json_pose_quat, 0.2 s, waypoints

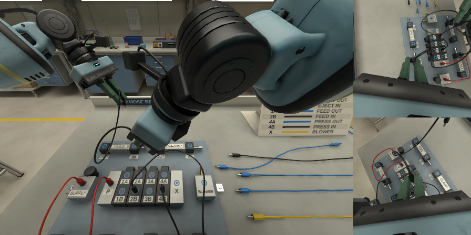R 378 71 226, 18 54 -82, 94 -33 -1, 12. L 544 175 226, -20 -55 -81, -94 35 -1, 12. Base. Head -1 41. Camera 213 -1 428, 76 -1 -65, -1 -100 0
{"right": {"position": [0.378, 0.071, 0.226], "rotation": [0.174, -0.780, -0.551, -0.241], "gripper": 0.012}, "left": {"position": [0.544, 0.175, 0.226], "rotation": [0.248, 0.543, -0.783, 0.176], "gripper": 0.012}, "base": [0.000, 0.000, 0.000], "head": [-0.014, 0.711]}

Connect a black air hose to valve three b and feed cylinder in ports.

{"right": {"gripper": 0.000}, "left": {"position": [0.543, 0.175, 0.226], "gripper": 0.000}, "base": [-0.012, -0.001, 0.000]}
